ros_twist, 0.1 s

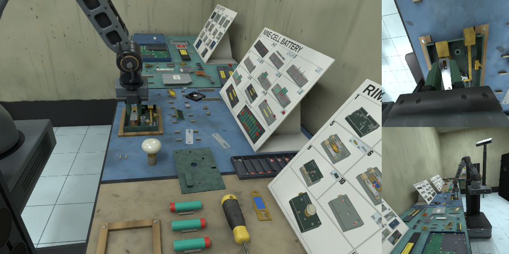R 296 -319 840, 25 1 -97, 0 -100 -1, 21. Base. Camera -472 -364 1225, 84 -16 -51, -16 -99 4

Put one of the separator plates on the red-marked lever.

twist: {linear: {x: -0.002, y: -0.003, z: -0.010}, angular: {x: 0.00, y: 0.00, z: 0.00}}
gripper: {position: 0.011}
cmd_vel: {linear: {x: 0.000, y: 0.000}, angular: {z: 0.00}}
